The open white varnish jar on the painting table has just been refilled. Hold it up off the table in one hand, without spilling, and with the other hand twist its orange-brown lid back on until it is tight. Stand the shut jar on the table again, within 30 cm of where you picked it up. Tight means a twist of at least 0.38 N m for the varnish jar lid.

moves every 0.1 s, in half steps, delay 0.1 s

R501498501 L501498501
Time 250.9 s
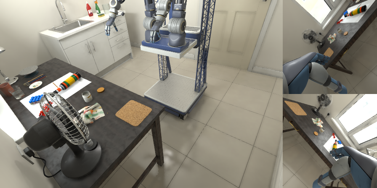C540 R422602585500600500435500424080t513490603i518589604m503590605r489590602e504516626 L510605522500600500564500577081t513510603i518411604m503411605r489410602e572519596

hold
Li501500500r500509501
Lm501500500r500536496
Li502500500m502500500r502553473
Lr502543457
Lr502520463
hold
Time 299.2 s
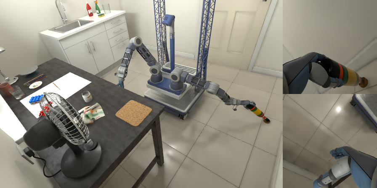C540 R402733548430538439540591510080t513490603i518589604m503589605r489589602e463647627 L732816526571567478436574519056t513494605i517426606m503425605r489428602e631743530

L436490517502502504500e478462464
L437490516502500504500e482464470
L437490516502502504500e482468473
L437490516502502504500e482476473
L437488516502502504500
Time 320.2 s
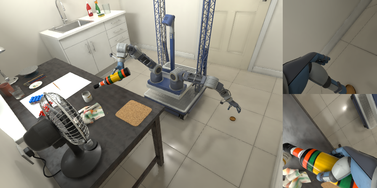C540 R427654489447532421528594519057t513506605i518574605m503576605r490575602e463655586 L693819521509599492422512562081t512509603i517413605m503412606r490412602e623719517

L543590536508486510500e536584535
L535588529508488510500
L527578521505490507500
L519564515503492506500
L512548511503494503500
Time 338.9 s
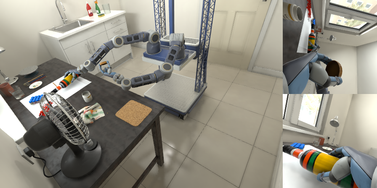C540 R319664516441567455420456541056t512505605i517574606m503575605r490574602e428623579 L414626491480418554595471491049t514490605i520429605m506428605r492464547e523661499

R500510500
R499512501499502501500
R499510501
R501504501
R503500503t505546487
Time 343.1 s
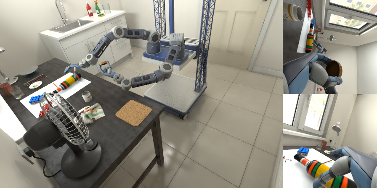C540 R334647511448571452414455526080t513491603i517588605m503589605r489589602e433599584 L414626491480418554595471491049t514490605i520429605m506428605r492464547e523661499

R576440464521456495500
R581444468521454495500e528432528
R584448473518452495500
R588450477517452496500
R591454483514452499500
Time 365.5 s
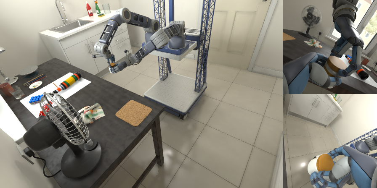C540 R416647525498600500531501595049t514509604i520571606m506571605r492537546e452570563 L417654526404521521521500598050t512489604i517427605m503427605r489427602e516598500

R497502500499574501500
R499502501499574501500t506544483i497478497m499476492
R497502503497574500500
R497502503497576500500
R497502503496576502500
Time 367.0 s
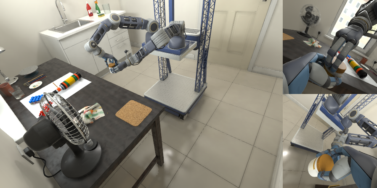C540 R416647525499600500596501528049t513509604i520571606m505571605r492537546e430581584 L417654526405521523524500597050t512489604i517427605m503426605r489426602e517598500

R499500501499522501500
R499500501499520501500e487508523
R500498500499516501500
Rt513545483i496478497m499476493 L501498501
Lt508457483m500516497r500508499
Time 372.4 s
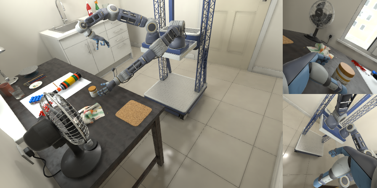C540 R400621557500600500597500524080t512493604i520586605m505586605r492534555e426569610 L402662472402521501501500600081t513510604i518412605m504411605r490411602e517609498

L534458501
L521468500
L510482501
L504492501
hold
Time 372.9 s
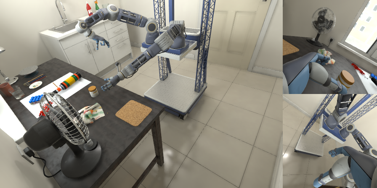C540 R400621556500600500597501524080t512493604i520586605m505586605r492534555e426569609 L409655472402521501501500600081t513510604i518412605m504411605r490411602e522602496

hold
R501498501
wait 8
L500496503
hold
hold
hold
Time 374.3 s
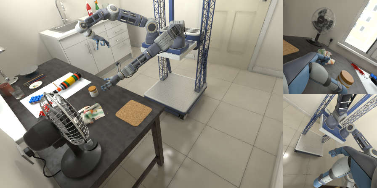C540 R400621556500600500597501524080t512493604i520586605m505586605r492534555e427569609 L408654472402520501501500600081t513510604i518412605m504411605r490411602e522602497

hold
hold
hold
hold
hold
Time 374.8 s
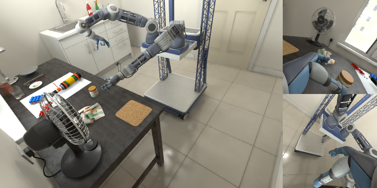C540 R400621556500600500597501524080t512493604i520586605m505586605r492534555e427569609 L408654472402520501501500600081t513510604i518412605m504411605r490411602e522602497

done
